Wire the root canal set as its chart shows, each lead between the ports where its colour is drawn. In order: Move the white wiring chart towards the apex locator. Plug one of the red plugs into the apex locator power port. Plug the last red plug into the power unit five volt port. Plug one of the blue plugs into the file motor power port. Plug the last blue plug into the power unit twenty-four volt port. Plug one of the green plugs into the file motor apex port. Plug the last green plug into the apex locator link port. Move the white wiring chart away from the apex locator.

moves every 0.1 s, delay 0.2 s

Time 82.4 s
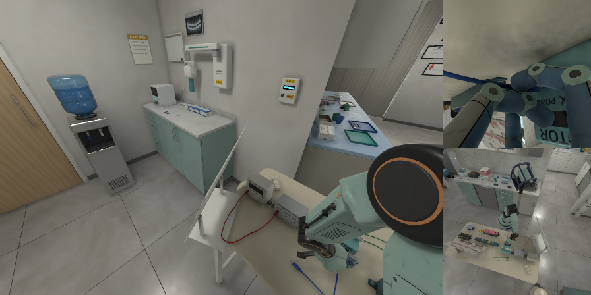C532 R608657309564577499549459577014t500528601i507498626m490499627e562528276

R507501507501499499500t500500501
R508501508i491506497m507506501
R507501507t500501502
R507500508
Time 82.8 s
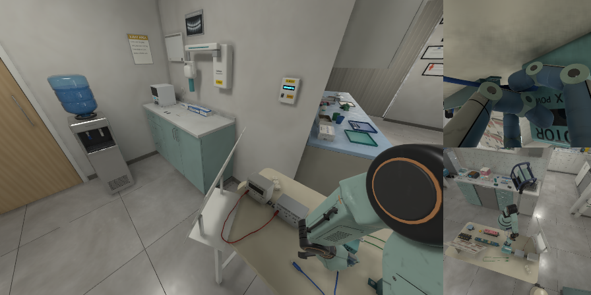C532 R610657311566575503546456577015t500528600i507496625m490497626e563529277

R509501509
R509501509
Rt500499497m506507502
R506501506
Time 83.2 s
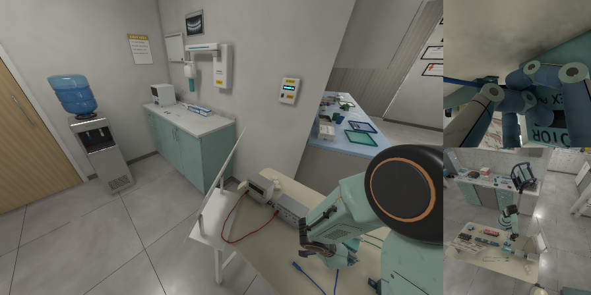C532 R611657312567575503546456577018t500528602i507493623m490494625e563529278

R504501504t500499499
R503501502i494506499
R501501501t500500501
R500501500t500501501m505507502
